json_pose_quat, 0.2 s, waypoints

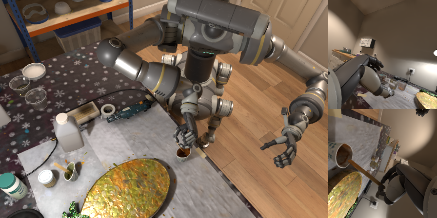R 728 -75 155, 69 -58 -44, 64 77 1, 1, tips 15 29 91, 15 47 92, 5 38 53, -8 35 48, -18 34 43. L 719 232 184, 48 -83 -28, -81 -30 -50, 61, tips 13 -2 104, 18 -76 105, 3 -76 105, -10 -77 102, -23 -77 91. Camera 1160 -111 911, -61 -4 -79, -15 99 7
{"right": {"position": [0.728, -0.075, 0.155], "rotation": [0.498, 0.291, 0.797, -0.179], "gripper": 0.001, "thumb": [0.015, 0.029, 0.091], "index": [0.015, 0.047, 0.092], "middle": [0.005, 0.038, 0.053], "ring": [-0.008, 0.035, 0.048], "little": [-0.018, 0.034, 0.043]}, "left": {"position": [0.719, 0.232, 0.184], "rotation": [0.145, 0.559, -0.572, 0.582], "gripper": 0.061, "thumb": [0.013, -0.002, 0.104], "index": [0.018, -0.076, 0.105], "middle": [0.003, -0.076, 0.105], "ring": [-0.010, -0.077, 0.102], "little": [-0.023, -0.077, 0.091]}}

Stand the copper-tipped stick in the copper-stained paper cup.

{"right": {"position": [0.725, -0.073, 0.141], "rotation": [0.497, 0.292, 0.797, -0.179], "gripper": 0.000, "thumb": [0.016, 0.036, 0.087], "index": [0.016, 0.041, 0.088], "middle": [0.005, 0.037, 0.053], "ring": [-0.008, 0.035, 0.047]}, "left": {"gripper": 0.062, "index": [0.018, -0.077, 0.105], "middle": [0.004, -0.076, 0.105], "little": [-0.023, -0.078, 0.090]}}
